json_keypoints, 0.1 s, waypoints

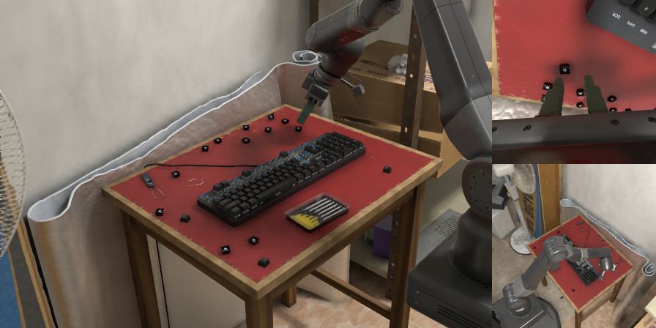R 664 -162 51, 41 22 -88, -48 88 0, 27. Base. Camera -246 918 710, 63 -60 -49, -71 -71 -5
{"arm": {"points": [615.0, -188.4, 157.3, 675.5, -182.5, 51.2, 653.1, -141.1, 51.2]}, "base": [0.0, 0.0, 0.000]}

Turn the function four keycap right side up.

{"arm": {"points": [615.8, -194.6, 142.9, 683.5, -190.3, 41.1, 664.5, -147.3, 41.2]}, "base": [-0.4, 0.3, -0.001]}
